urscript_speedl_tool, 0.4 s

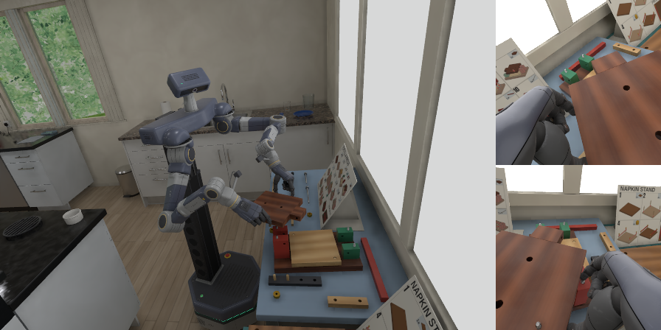R -36 691 923, 30 88 38, 78 1 -62, 42, tips 4 9 124, 12 89 124, 6 43 73, -10 40 65, -22 39 59. L 72 693 1081, -16 95 -27, -87 -1 50, 42, tips 5 -10 124, 12 -89 125, 6 -43 73, -10 -40 64, -21 -40 58. Base. Camera 887, -6 43 90, 99 13 0

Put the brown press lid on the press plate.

speedl(in_tool([0.000, 0.001, 0.001, 0.00, 0.00, 0.00]), a=5) # right
rq_move(142) # right
set_thumb([0.000, 0.000, 0.000]) # right
set_index([0.000, 0.000, 0.000]) # right
set_middle([0.000, 0.000, 0.000]) # right
set_ring([0.000, 0.000, 0.000]) # right
set_little([0.000, 0.000, 0.000]) # right
speedl(in_tool([0.000, -0.001, 0.000, 0.00, 0.00, 0.00]), a=5) # left
rq_move(144) # left
set_thumb([0.000, 0.000, 0.000]) # left
set_index([0.000, 0.000, 0.000]) # left
set_middle([0.000, 0.000, 0.000]) # left
set_ring([0.000, 0.000, 0.000]) # left
set_little([0.000, 0.000, 0.000]) # left
set_base([0.114, -0.254, 0.363])
